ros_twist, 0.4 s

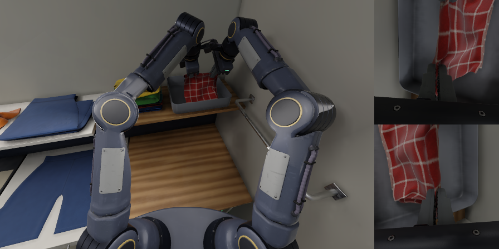R 660 -119 1302, 45 24 -86, 85 18 49, 3. L 639 -17 1312, 51 -4 -86, -85 -18 -49, 3. Base. Head 0 47. Camera 54 -1 1606, 68 0 -73, 0 -100 0

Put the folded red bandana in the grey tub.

right_twist: {linear: {x: 0.045, y: 0.010, z: -0.032}, angular: {x: 0.03, y: -0.13, z: 0.00}}
right_gripper: {position: 0.000}
left_twist: {linear: {x: 0.048, y: 0.011, z: -0.032}, angular: {x: 0.03, y: -0.13, z: 0.00}}
left_gripper: {position: 0.005}
cmd_vel: {linear: {x: 0.000, y: 0.000}, angular: {z: 0.000}}
head: {pan: 0.00, tilt: 0.00}
